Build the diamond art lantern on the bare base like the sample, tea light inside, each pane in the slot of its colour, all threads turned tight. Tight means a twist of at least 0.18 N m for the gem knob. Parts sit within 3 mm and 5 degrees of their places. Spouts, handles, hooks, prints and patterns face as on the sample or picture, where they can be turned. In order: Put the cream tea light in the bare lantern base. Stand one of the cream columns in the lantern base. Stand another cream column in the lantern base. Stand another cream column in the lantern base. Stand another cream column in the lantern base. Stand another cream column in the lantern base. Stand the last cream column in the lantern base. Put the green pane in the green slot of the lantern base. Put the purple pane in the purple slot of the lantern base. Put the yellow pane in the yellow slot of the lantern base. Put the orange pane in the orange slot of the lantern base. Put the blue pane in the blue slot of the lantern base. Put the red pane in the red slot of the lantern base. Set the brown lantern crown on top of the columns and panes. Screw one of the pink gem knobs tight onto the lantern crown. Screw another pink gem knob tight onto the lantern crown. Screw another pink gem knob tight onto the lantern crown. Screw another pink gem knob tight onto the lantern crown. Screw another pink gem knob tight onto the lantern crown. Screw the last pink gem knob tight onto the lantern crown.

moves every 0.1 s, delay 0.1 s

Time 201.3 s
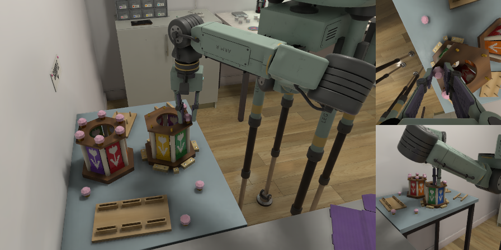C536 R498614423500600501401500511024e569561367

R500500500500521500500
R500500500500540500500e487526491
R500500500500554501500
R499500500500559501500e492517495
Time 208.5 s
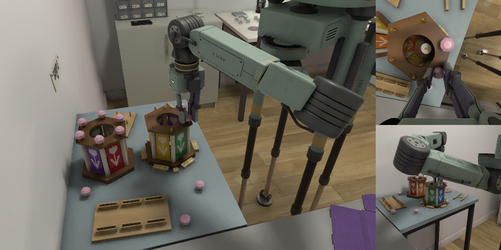C536 R497614422500600500593500538023e564571364

R500500501500563500500e500501499
R500500501500563500500e501498500
R500500501500563500500e500500500
R499500500500562500500e499501500
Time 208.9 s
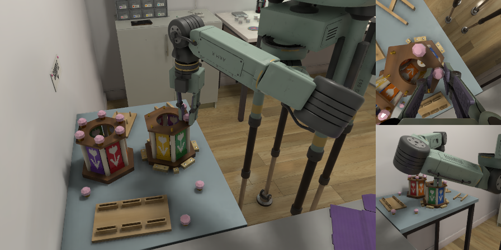C536 R498614423500600500587500451023e564570364

R499500500500563500500e501499500
R500500500500562500500e501499500
R500500501500559500500e499502499
R500500501500544500500
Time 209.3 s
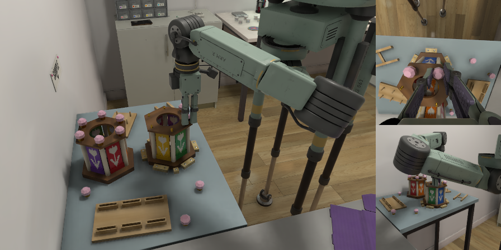C536 R498614423500600500518500402023e564570364

R500500501500524500500
R499500501500510500500
hold
hold
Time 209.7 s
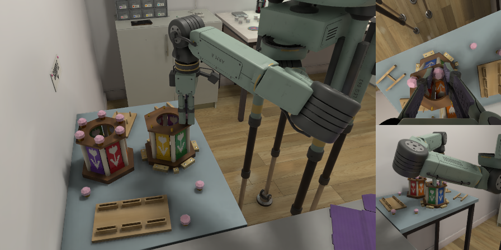C536 R498614423500600500486500401023e563573363

R500500500500507500500
R500500500500512500500
R500500500500509500500
hold
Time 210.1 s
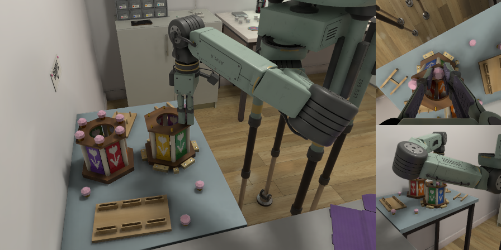C536 R498614423500600500476500403023e562574363

hold
R500500501500501500510
hold
hold
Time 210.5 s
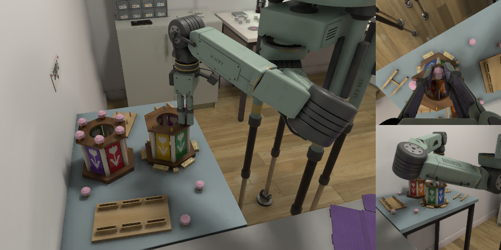C536 R498614423500600500475500403028e562575363

hold
R500498500
R500491500e502493501
R499483500e500488503
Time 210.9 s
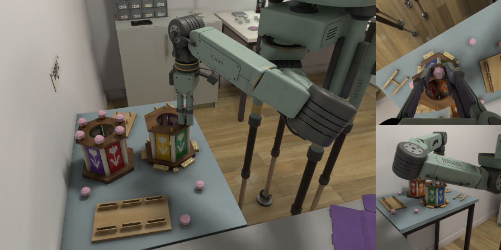C536 R498614423500600500475500403034e561575363

R495474503500499501500e495483505
R487470507500497501504
R472479517499495502500
R457494526499492502500
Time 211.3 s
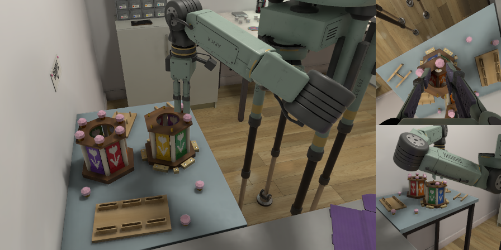C536 R494603425499600500478499403034e559568365

R447507532499489503500
R445515532499488504500
R444519530499487506500
R443520527499486507500e450505522
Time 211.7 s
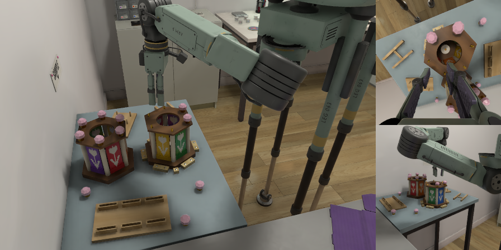C536 R473606437495600497492497400038e539561372

R441520522499485507500e451513522
R438522518500484507500e455511525
R437522513500484507500e461508525
R438521508500485507500
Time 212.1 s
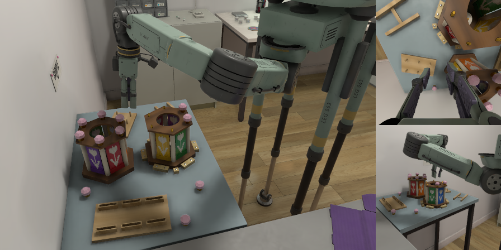C536 R448615446488599494514496401038e519563382

R437521504500486507500
R438523501500487506500
R446524500500489506500
R452526499500491505500
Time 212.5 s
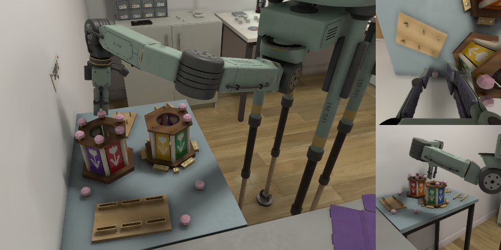C536 R423623447483598491533498406038e504567393

R462528498500493504500
R471529497501495503500
R482527497500497503500
R490521497500498502500
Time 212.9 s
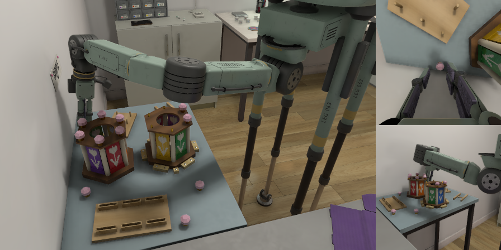C536 R409634447479597490542500409038e496574401

R497512499
R499505499
R500501499
hold
hold
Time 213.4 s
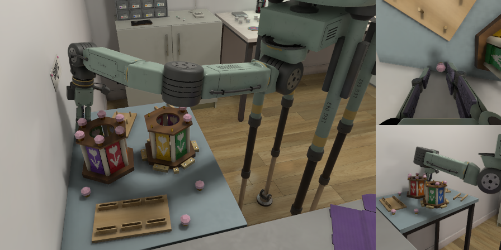C536 R407638446478597490543500410038e495577401

hold
R499507496
R498515493
R496520493
R496519496
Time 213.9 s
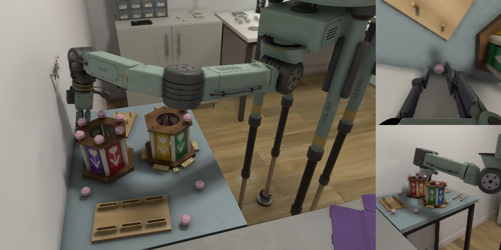C536 R407642444478597490543500410038e495579400

R497513498
R498508499500500500462
R499504500
hold
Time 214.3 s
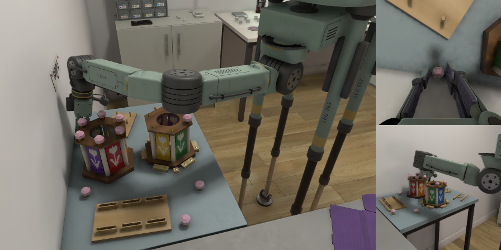C536 R405647444478597490543500410035e494582400

hold
hold
hold
hold
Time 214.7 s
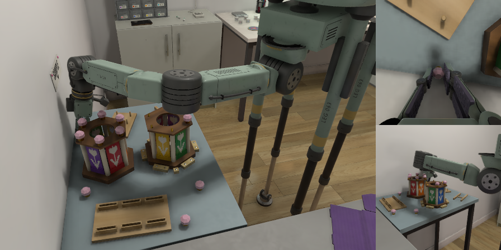C536 R405647444478597490543500410024e494582401

hold
hold
hold
R501492500501497501500
R502484500503491501500
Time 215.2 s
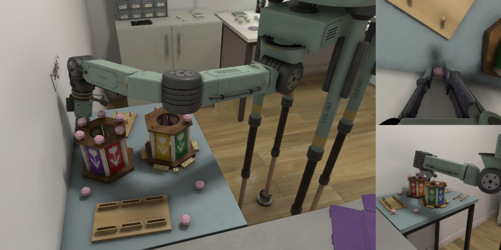C536 R405647444478597490543500410024e494582401

R509473501507477501500
R516468503511463501500
R523467504513453502500
R526472506514449501500
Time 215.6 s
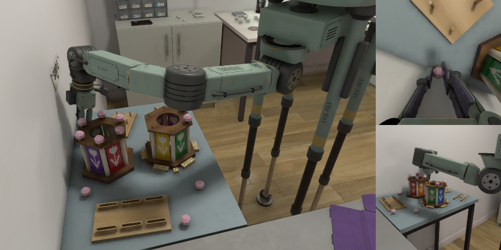C536 R409638444479597492568509427024e497577398

R527478505514448500500
R528481505515447499500
R528483505515445498500
R527484504514445498500
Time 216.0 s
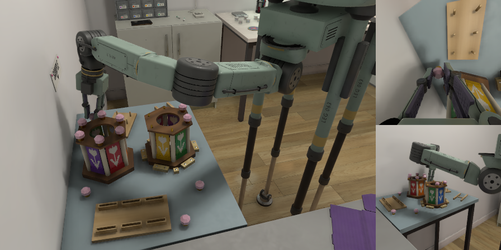C536 R420628447481598497598519494024e503571393

R526485503513446497500
R526485501513446496500
R525485500513446495500
R525485499513445495500e517495488
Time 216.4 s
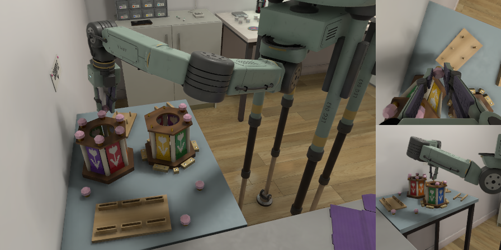C536 R431621448484599503574510567024e510566388

R524485497512446494500e516502486
R525485495512445493500e519497487
R524485493511446492500e518501486
R524485492510446491500e519499487
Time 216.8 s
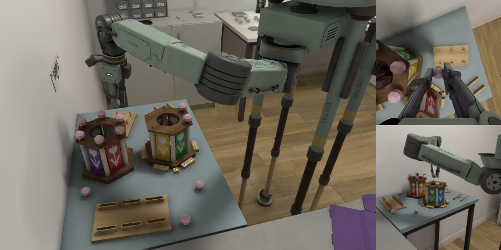C536 R441615447487599510506491599024e518564383

R523485490510447490500e519501487
R524484488510447490500e522499487
R525484486509447489500e527494487
R527485484509447488500e527498487
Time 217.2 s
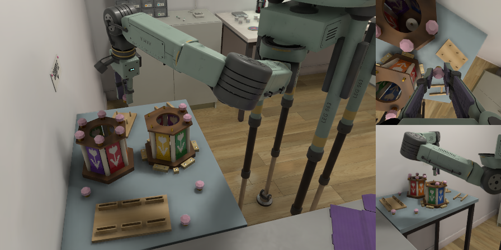C536 R451608443490598515434482572024e526564377

R528487482508450488500e529499487
R529491481508453488500e534495488
R524499485506463490500e531492492
R517509489504472492500e524496494
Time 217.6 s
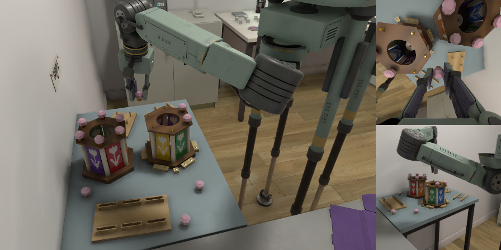C536 R463603436492598521401491508024e539562372

R510516494502481494500e514500496
R504516497501489497500
R501511499500495499500
hold
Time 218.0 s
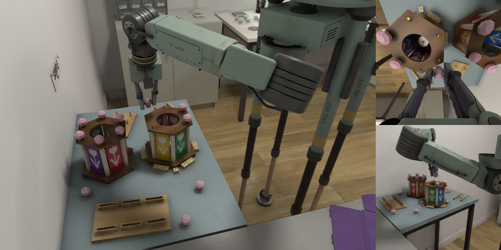C536 R468608433494597523402499478024e546561370

hold
R500499500500500500500
hold
R500500500
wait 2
R500501500
R500502498
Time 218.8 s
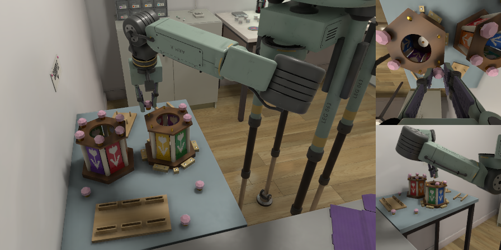C536 R468609433494597523403499476024e547561370

R500504496501500499500
R501505495
R501505496
R500505498
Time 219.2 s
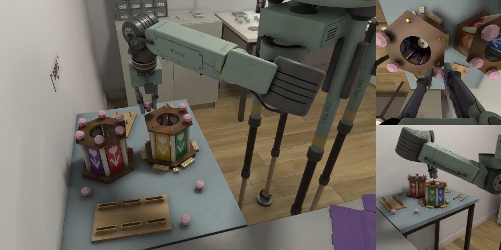C536 R468610431495597524403500476024e547563369

R500505499
R500506500
R500506500
R500505500
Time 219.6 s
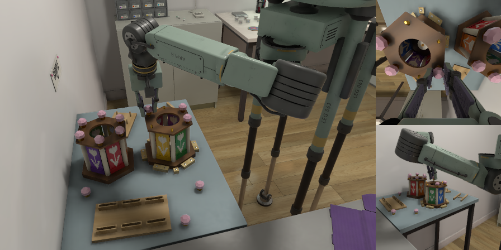C536 R468612431495597524403500476024e547564369

hold
hold
hold
R500500500500515500500
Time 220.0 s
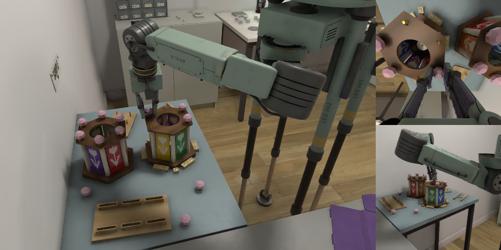C536 R468614431495597523403500476024e547564368

R499500500500532500500
R499500500500547500500
R499500500500557501500e466523505
R499501501500563500500e465514509
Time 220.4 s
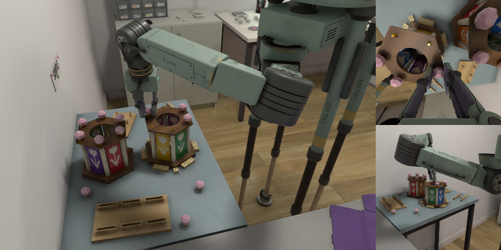C536 R468614431504597524401501514024e541568369

R498501501500562500500e471496514
R499501501500562501500e477485516
R499501501500563501500e480484516
R499501502500563500500e482487515
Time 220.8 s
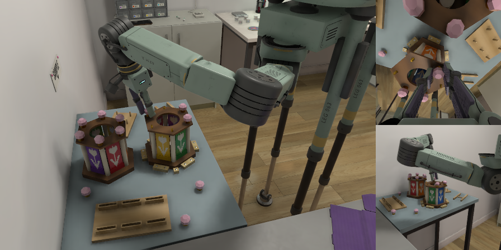C536 R467614431521597512448500586024e529569374

R499501502500563500500e486487513
R500501502501562500500e491490510
R500501501501562500500
R500501501500563500500e500493503
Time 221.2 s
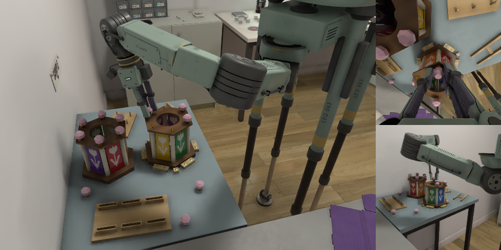C536 R467614431522597491534500594024e523564379

R500501501501563500500
R501501501501563500500e507503494
R501500501500563500500e514499492
R501501501501561500500e519500489
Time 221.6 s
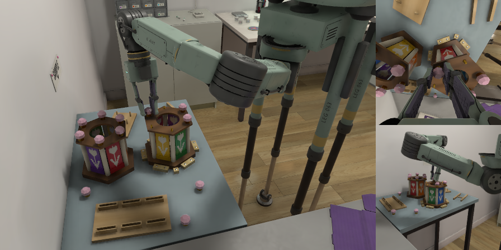C536 R468614432507597477595500531024e523564379

R501501501500562500500
R501501500500563500500
R501501500501563500500e527514482
R501501500500562500500
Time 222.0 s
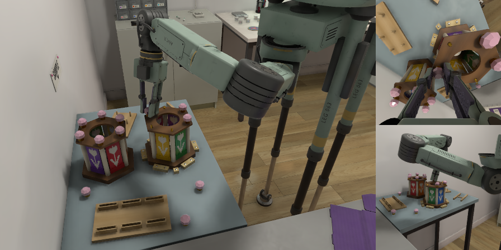C536 R468614432487597480584500446024e531568373

R501501500500562500500
R501500499500554500500
R500500499500543500510
R500500500500524500507
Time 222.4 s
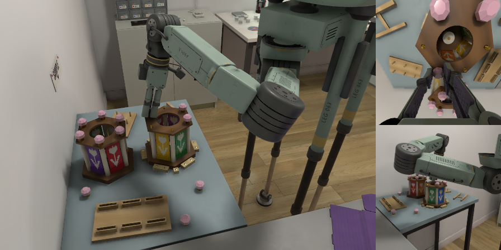C536 R468614431476597497516501401024e540577367

R500500500
R500501500500501500500
R500500500500497500500
R500500500500479499500
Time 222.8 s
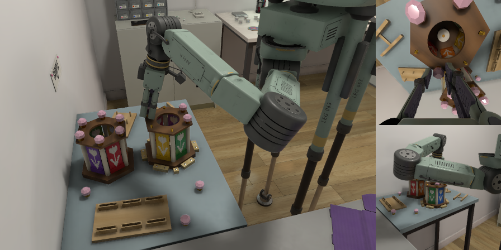C536 R468614431476597502494501400031e541581366

R500500501500459498500
R499500501501446498500
R499500501501440497500
R499500501502438497500
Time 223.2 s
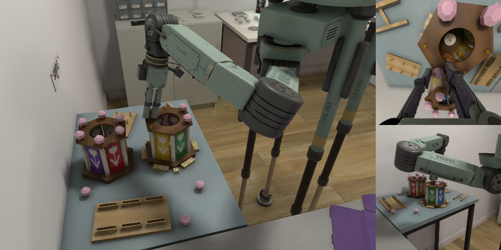C536 R468614432480598491542501409031e538572369

R499500500504438497500
R499499499505437498500
R499499499505438499500
R499500500506437500500
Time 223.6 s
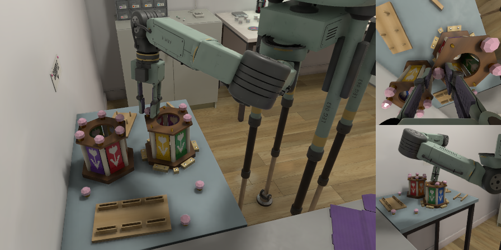C536 R468614431496599485597500475031e532561375

R500500500506438502500e502504498
R500500499505437503500
R500500499505438503500e506509493
R500499499503438504500e509505493
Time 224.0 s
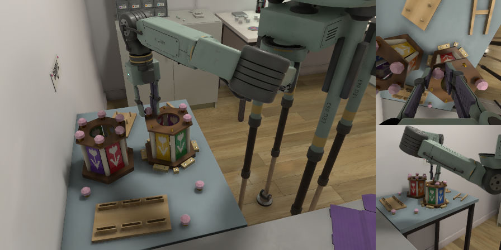C536 R468614431504600494580500560031e533559376

R501500499502438504500e508509492
R501501500501438503500e507505495
R500500500500438503500e505502497
R500500500500437501500e502503498
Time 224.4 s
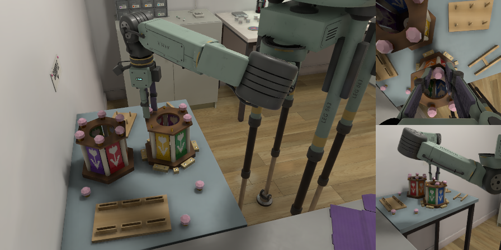C536 R468614431502600500504500600031e536561373

R500500500500437500500e502498500
R500500500500437500500e500500500
R500500500499438500500e501496501
R501500501500442500500e499502499
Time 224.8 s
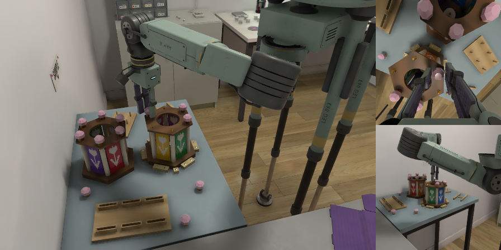C536 R468614431500600500425500566031e537561373

R501500500500448500469e500500500
R500500500500468500500
R500500500500487500500
hold
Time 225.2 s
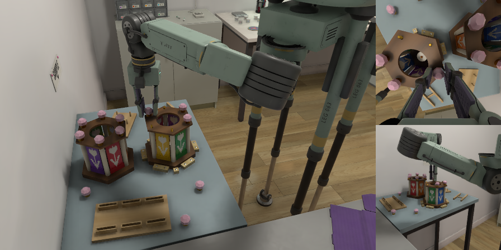C536 R468614431500600500400500503025e537561373

hold
hold
R500500500500504500500
R500500500500521500500
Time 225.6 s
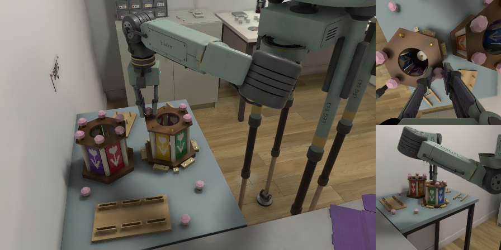C536 R468614431500600500400500500024e537561373

R500500500500541500500
R500500500500555500500
R500500500500559500500e490525496
R500500500500562500500e493518497
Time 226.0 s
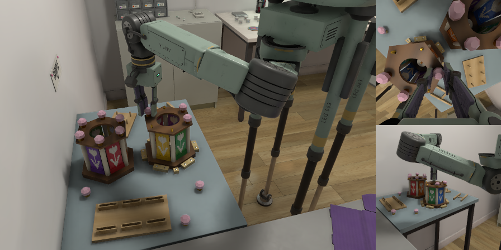C536 R468614431500600500412500548023e535566372

R500500500500563500500e496508499
R500500500500563500500e499501500
R500500500500562500500e500500500
R500500500500563500500e500498501
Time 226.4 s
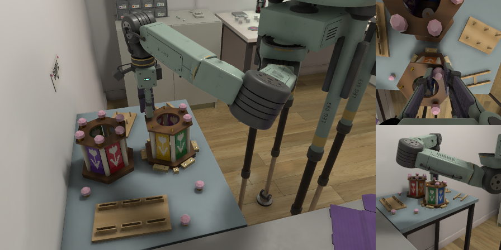C536 R468614431500600500481500598023e533571371

R500500500500562500500e500499500
R500500500500563500500e500499500
R500500500500563500500e500500500
R500500500500562500500e500500500
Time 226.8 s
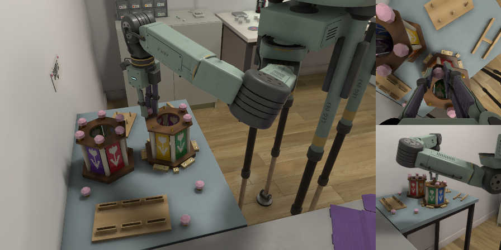C536 R468614431500600500565500576023e533570371

R500500500500562500500e501501499
R500500500500563500500e501499500
R500500500500562500500e501499500
R500500500500563500500e501500499
